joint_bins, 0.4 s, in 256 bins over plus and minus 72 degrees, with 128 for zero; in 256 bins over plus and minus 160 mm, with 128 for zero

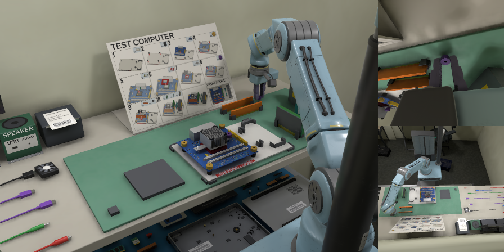R joints 28 55 1 61 -22 76 -47, 646 -308 33, 0 0 -100, -3 -100 0, 17. Torso joints 465. Base. Camera -257 564 625, 73 -46 -50, -55 -84 -2

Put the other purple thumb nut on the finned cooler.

128 118 133 137 124 129 110 25 128 128 128 128
